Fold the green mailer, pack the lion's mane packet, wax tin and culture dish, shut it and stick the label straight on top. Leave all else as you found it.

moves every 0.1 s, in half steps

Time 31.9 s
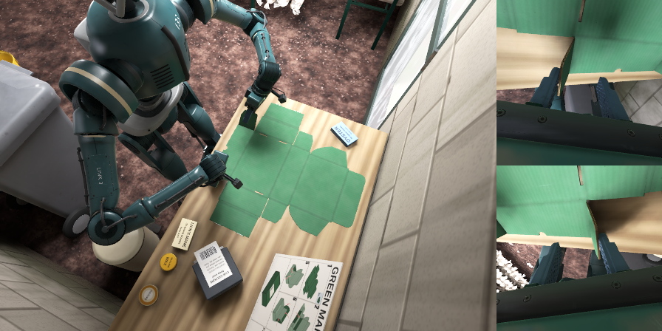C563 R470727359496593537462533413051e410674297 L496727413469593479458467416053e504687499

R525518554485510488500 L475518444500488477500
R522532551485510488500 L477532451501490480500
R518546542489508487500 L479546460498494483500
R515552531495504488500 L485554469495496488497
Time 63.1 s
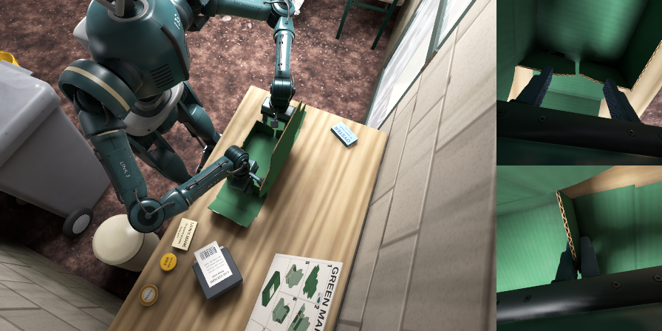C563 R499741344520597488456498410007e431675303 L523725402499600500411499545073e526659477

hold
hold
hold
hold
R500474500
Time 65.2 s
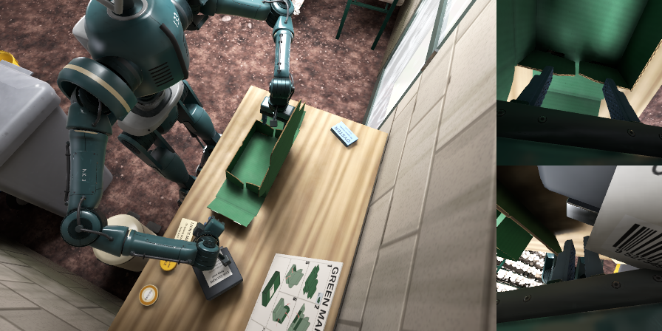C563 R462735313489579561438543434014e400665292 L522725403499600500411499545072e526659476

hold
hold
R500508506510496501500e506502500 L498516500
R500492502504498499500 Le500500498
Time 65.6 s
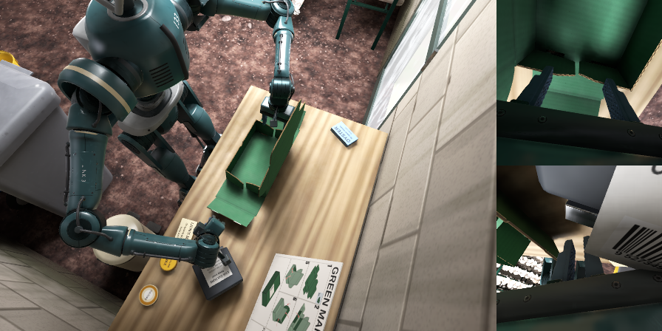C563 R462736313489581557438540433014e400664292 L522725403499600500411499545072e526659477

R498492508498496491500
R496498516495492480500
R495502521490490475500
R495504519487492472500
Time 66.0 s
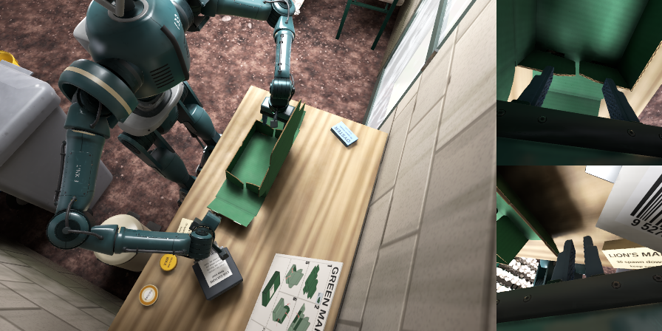C563 R461735315496586551445541427014e394660291 L522725403499600501411499545071e526658477

R499514518485496471500
R508522518487498472500
R515520522491500477500
R519516530498500485500
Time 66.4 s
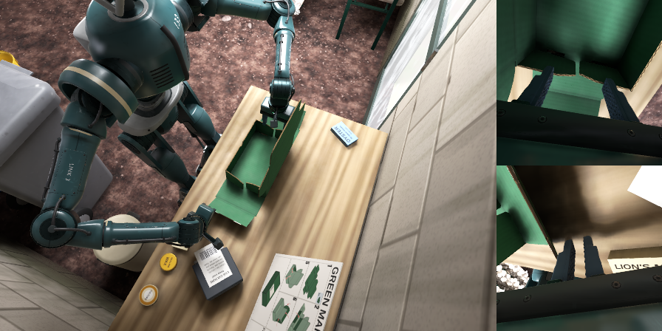C563 R462739319512589543455544422014e387658291 L522725403499600501411499545071e526658477

R520508536507502498500
R522500543516502510500
R524494543522502520500
R521492540525502525500
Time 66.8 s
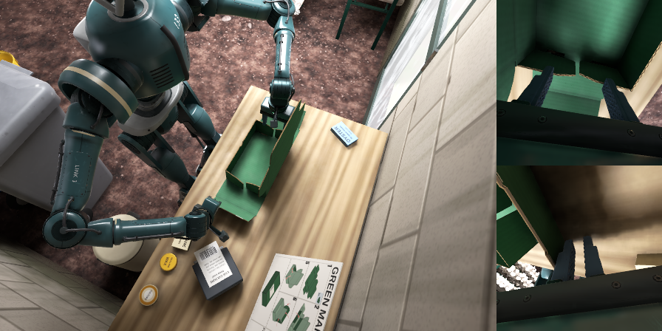C563 R466739328509586551452548427014e393663292 L522725403499600501411499545071e526658477

R515490531524500529500
R509484521517498531500
R510472517507496531500
R510462517501496527507
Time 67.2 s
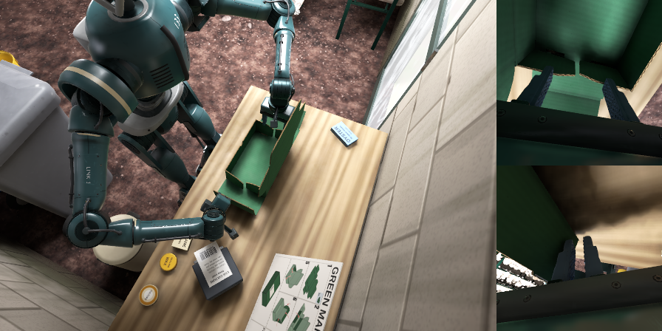C563 R468735333491579561442545432013e403667293 L522725403499600501411498545072e526658477

R514454526495494519500
R520452536493494511516
R525458548495496505500e533494500
R526468552498500501513e532496502
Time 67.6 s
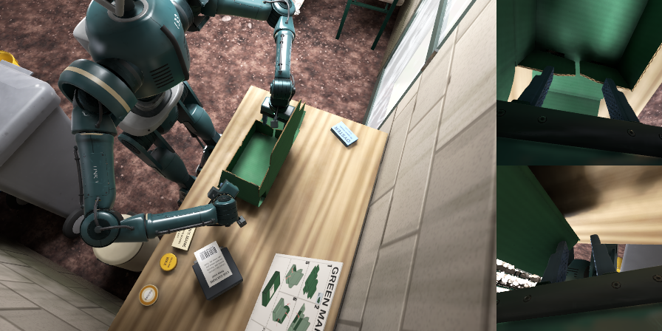C563 R472725340481580557441537429032e410666293 L522725402498600501411498545071e526658476

R528480559
R530490561498498500504
R530500559493494504500
R529506555486490507510
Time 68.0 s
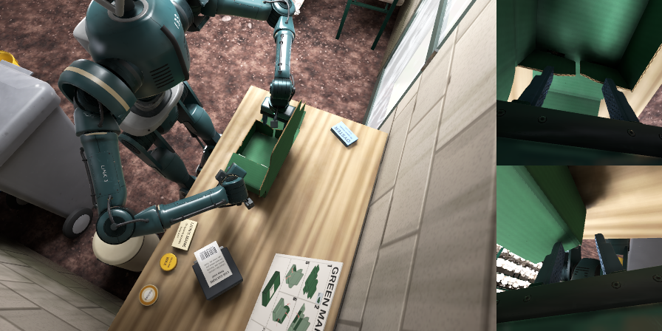C563 R477723350480581555441535427044e420668296 L522725402499600501411499545070e526658476

R526512544479486511500
R521518530474484514508
R516528519469482517500
R512540509469482515495
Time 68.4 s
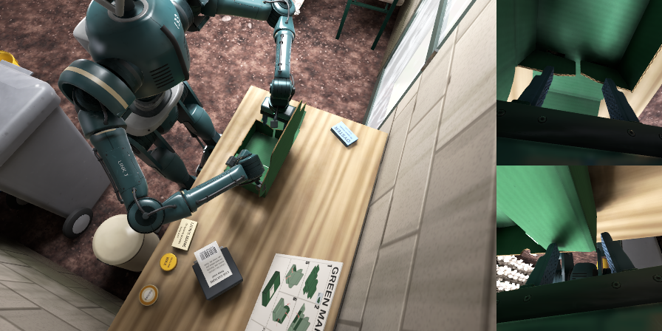C563 R482726359466587536448514416060e436670303 L522725402499600500411499545070e526658476

R505550497468484511500
R499556487466486504495
R494552482463486499500
R494542482464488495492
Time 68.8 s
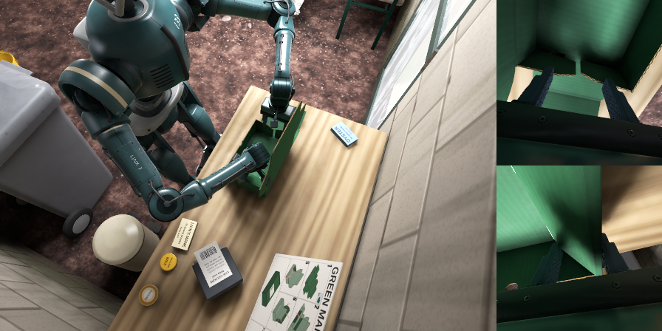C563 R482735357460591510458491410051e444671309 L522725402499600500411499545070e526658477

R495526486479494495500e511496505
R494514490492498498490
R494506490500500500490
R494502490500500502490
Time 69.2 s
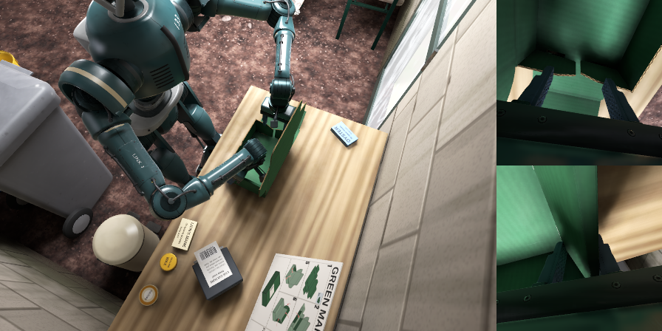C563 R481738355462593500460484410039e445670309 L522725402499600500411499545070e526658477

R493500488500500502490
R493500488497500503490
hold
hold
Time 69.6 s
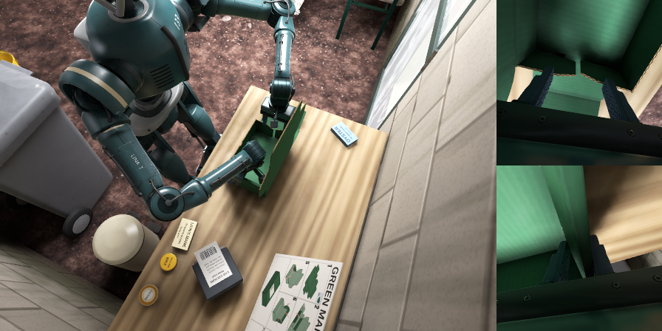C563 R481738354462593502460485410028e444670308 L522725402499600500411499545070e526658477

R496502493495498503490
R496502493496498501490
R497502495498500501490
R499502498504502499490
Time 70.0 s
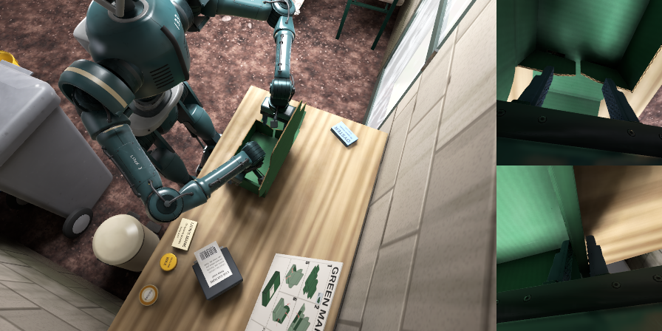C563 R480738354463593502460485410021e443670307 L522725402499600500411499545070e526658476

R501504502512504493491
R503504505517506492492
R501504502517506492493
R501504502509504496494
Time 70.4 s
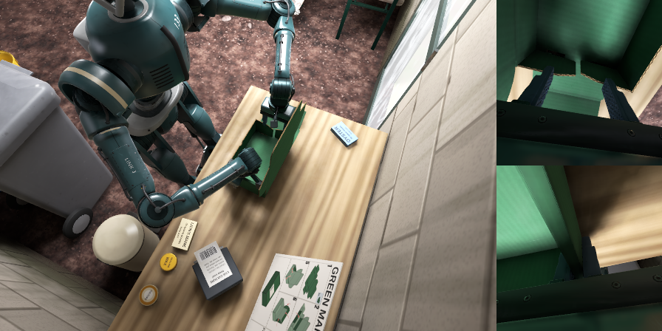C563 R480738354468594513455497411010e438671304 L522725402499600500411499545070e526658477

R500504500502500500495
R500504500502498500495
R500504500502498500495
hold
L492514500502502500500
R500506500 L489506501500502498460
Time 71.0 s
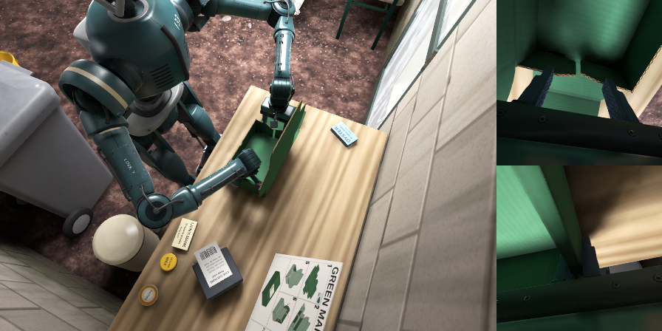C563 R480738354469594514454498411009e437671304 L522725402500600500411499545070e526658476

L491474518500502500460
L502442542500496502460
L506448559504478509460
L503478571508458518466
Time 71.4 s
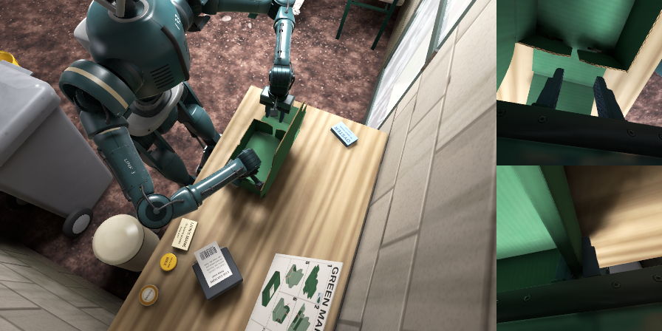C563 R480738354469594514454498411009e437671304 L522717410498600501409498541039e526655484

L498498572512444526500
L497500569513440530500e484494556
L500502566513438530500
L504504565513438528500
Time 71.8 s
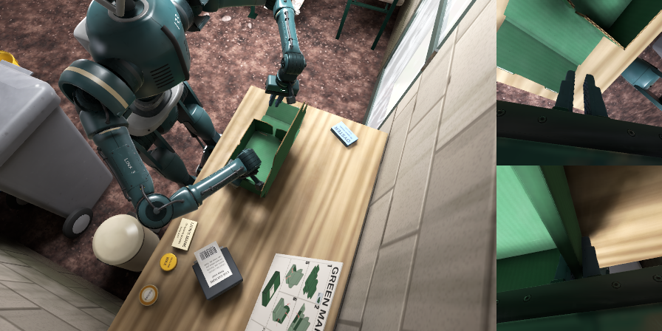C563 R480738354469594514454498411009e437671304 L521716423479598504402479505014e523654496

L507510562513438528500
L512514557511438530500
L519518554511438530500
L522520553513438528500
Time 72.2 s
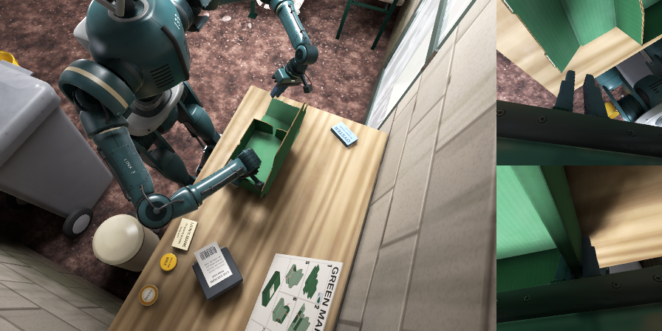C563 R480738354469594514454498411009e437671304 L524719437456590497421459455014e518655506

L523522549513438528500
L523526547512438528500
L521534538512440528500
L517546529512442526500e492512508
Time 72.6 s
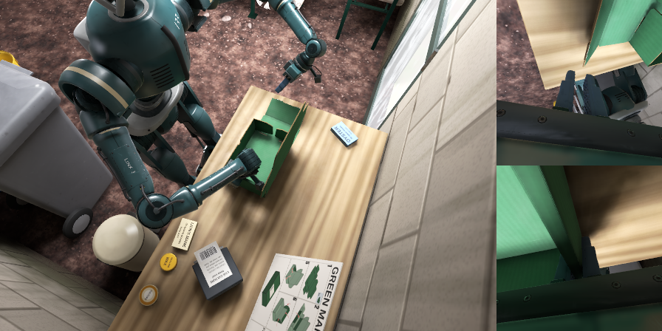C563 R480738354469594514454498411009e437671304 L528724447443580481458452423014e514656512

L507570506509456521500e498522491
L498584491507472512500
L493562488503488505500
L497524495500496500500
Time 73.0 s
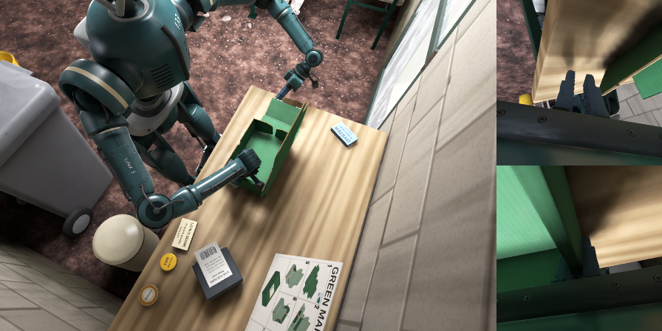C563 R480738354469594514454498411009e437671304 L528738447440575471483453413014e514662509

hold
hold
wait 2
L502498499
hold
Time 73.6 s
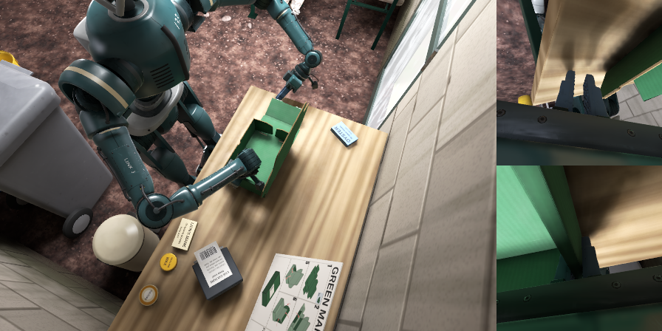C563 R480738354469594514454498411009e437671304 L528739447440575471483453413014e514662509

hold
hold
L490500481
L481500462
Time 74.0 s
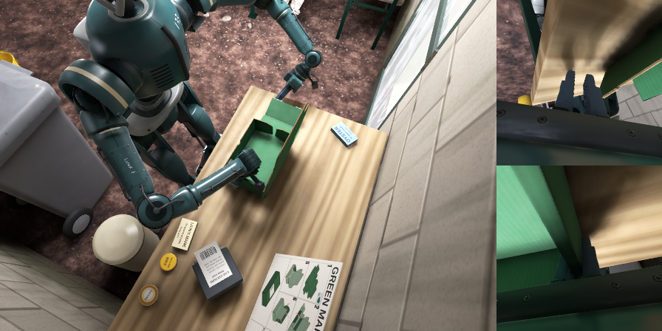C563 R480738354469594514454498411009e437671304 L529738446440575471483453413014e514662509

L477498453
L477496453
L476494455
L478492457502502500500
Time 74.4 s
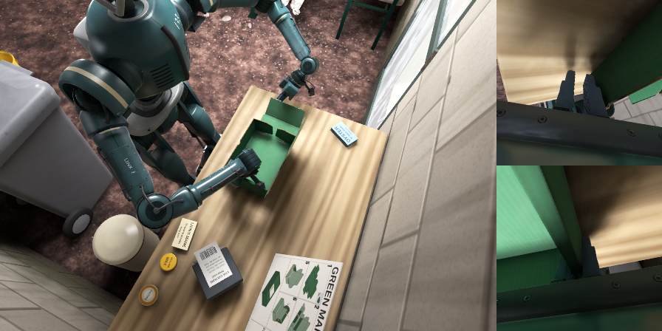C563 R480738354469594514454498411009e437671304 L523738436440575471483453413014e515664506

L486490467
L491488479502502499500
L494476484505504497500
L490464481509506496507e512478493
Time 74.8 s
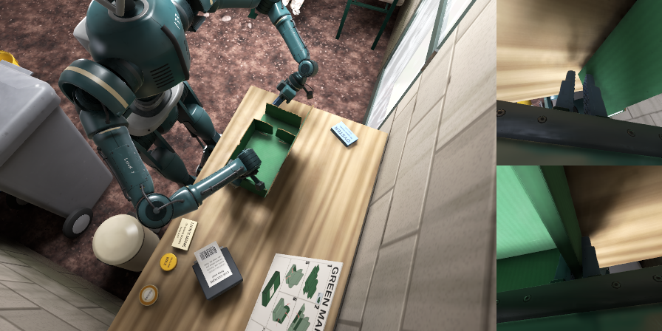C563 R480738354469594514454498411009e437671304 L521734431441576475481456413014e516663504

L487454472512506495500
L483452463510506494514
L475458452
L471468445502502499514
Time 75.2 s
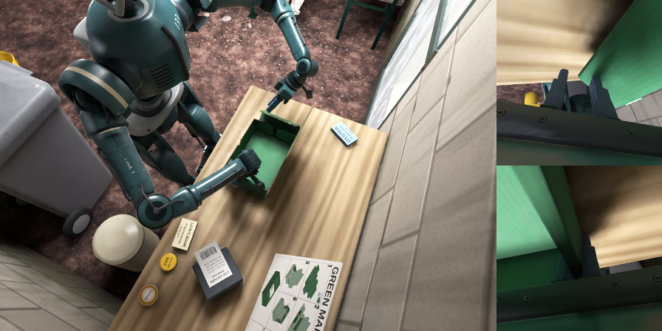C563 R480738354469594514454498411009e437671304 L517725424443580482476462411033e519659500

L469482443
L470492441502502499504
L470502441509504496500
L474508442516508494510e522500429
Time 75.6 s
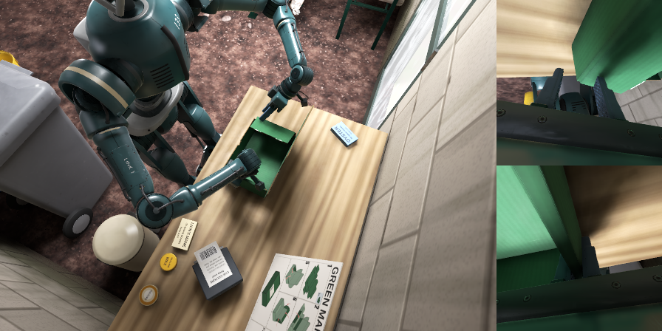C563 R480738354469594514454498411009e437671304 L510722412443581485473465410045e523660491

L483514454521512489500
L488518466527516484507
L493528478531518483500
L499538487531518483495
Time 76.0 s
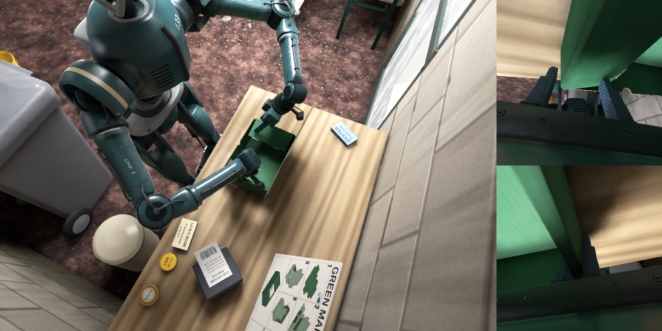C563 R480738354469594514454498411009e437671304 L507725404451587506461485409060e526659474

L504546499528516480500
L509552506523516475493
L511548513520514470500
L511540515516512469490
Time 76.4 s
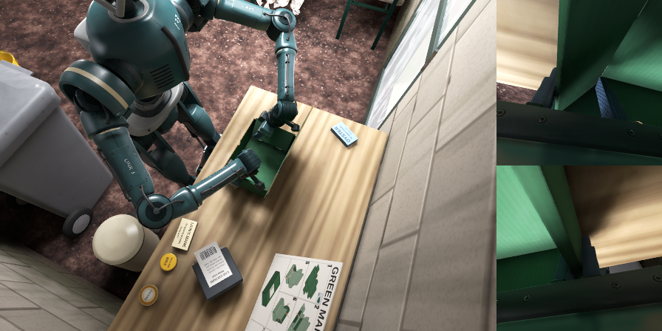C563 R480738354469594514454498411009e437671304 L508734405466591525451505413051e526661462

L509526513509506480492
L504514509502502492490
L502506509500502498490
L503500511500500500490
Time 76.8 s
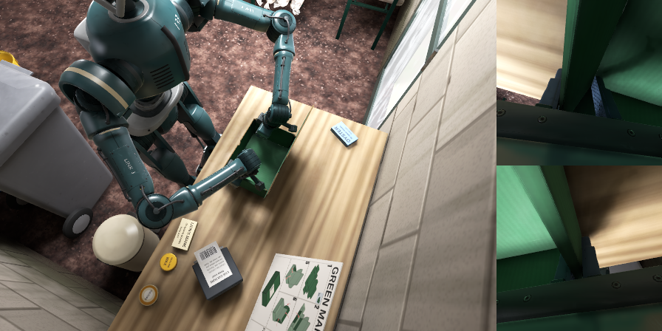C563 R480738354469594514454498411009e437671304 L510738407479593531449516415038e526660461

L502500509501500502490
L504498509502500500490
hold
hold
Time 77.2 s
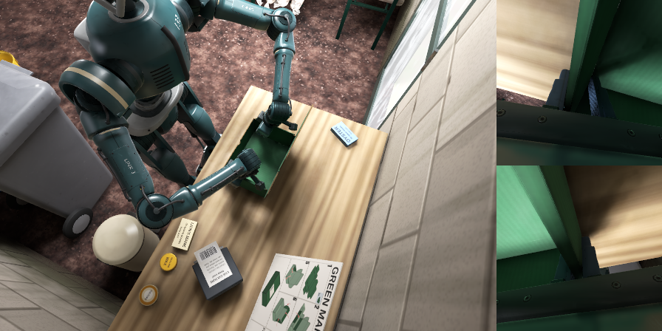C563 R480738354469594514454499411009e437671304 L510737408478593530449515415029e526660463

L503500505504500501490
L501500504502500500490
L500500500502502500490
L500502500495498503490e500498506
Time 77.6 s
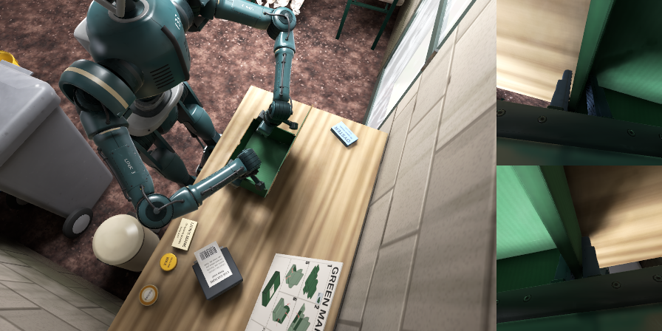C563 R480738354469594514454499411009e437671304 L510737409477593529450514415022e526660464

L499504498488496507490e501498521
L497506497485494509490
L496506499485494509492
L496504499492496506493
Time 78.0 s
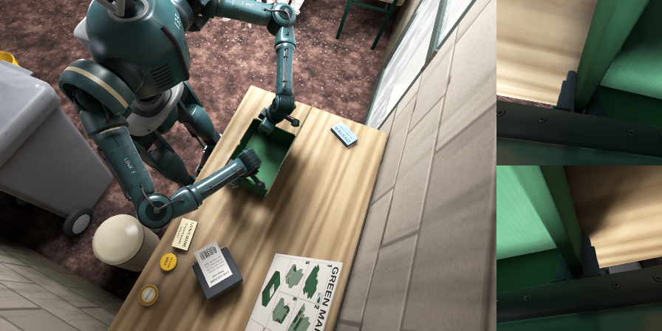C563 R480738354469594514454498411009e437671304 L510738409470594517453501412011e526660470

L498504500500500502495
L499502498502500500495
hold
L499502498
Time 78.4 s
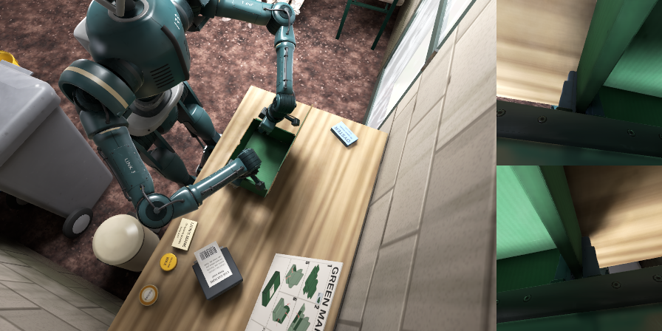C563 R480738354469594514454498411009e438671304 L510738409470594516453500412009e526661471

L499502498500500500500
hold
R500506500504500501507 L499502498500500500507
R502506500507500506500 L498504500504498507500
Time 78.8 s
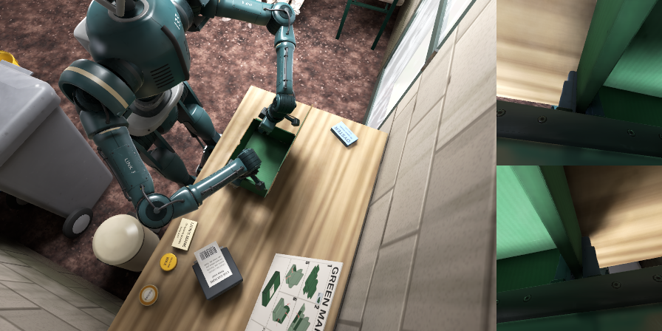C563 R480738354469594514454498411009e437671304 L510738409470594516453500412009e526661471

R502506500509500513500 L500504500507498514500
R504506499512500518500 L500504502510498517500
R509506498512500518500 L502504500508498517500
R523506491 L516504494505500512500
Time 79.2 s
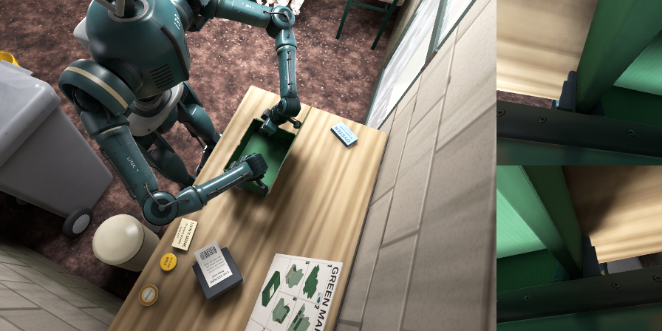C563 R481738354459589519455498411009e441672307 L510738409461590520454500411009e526662468

R535506484 L530506487
R542508482 L537508483
R542510482 L535510482
R528510488 L523510489
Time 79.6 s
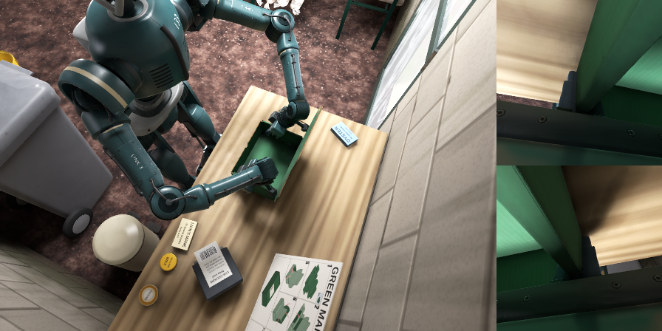C563 R488738351458589520455499411009e445671310 L517738406460589521454500411009e525662463

hold
R504510499
hold
R504512499 L500512500
R502522499 L500522500
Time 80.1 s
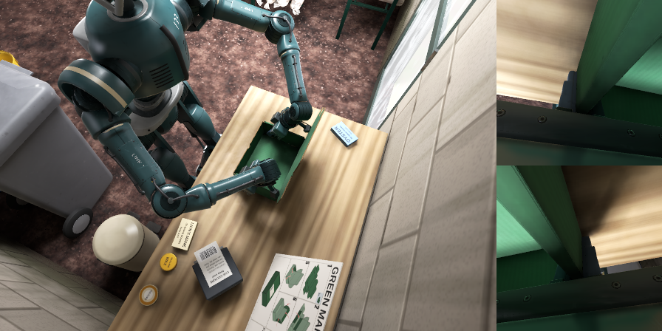C563 R489739350458589519455498411009e446671310 L518738405460589521454500411009e525663463

R502532500 L502532500
R500540502 L502544500
R498546501 L501550502
R495544503 L499546504
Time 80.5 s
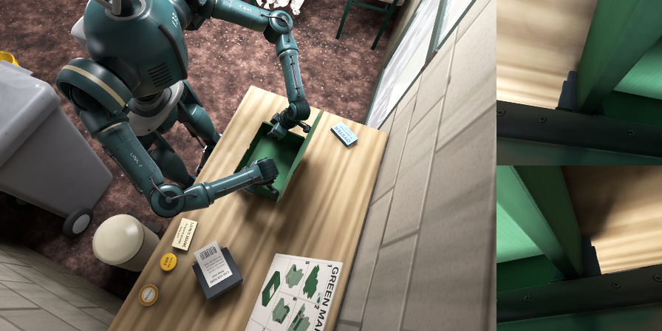C563 R490740350462591517455498411010e446672310 L519740405464591519454500411010e525663462

R493540504509502513516 L497542505507498514516
L497538505
hold
R489536501
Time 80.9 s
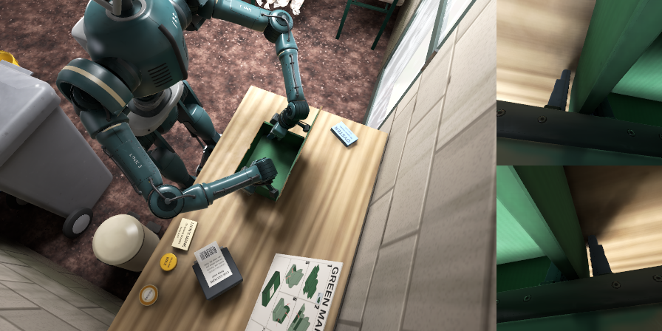C563 R491741350466592518454500411026e445672310 L519740404466593516454498411026e525663464

R489532501 L496532509513500520500
R487518501 L496516509e496508474
R487502501e511498507 L496502509
R487500501 L496502507
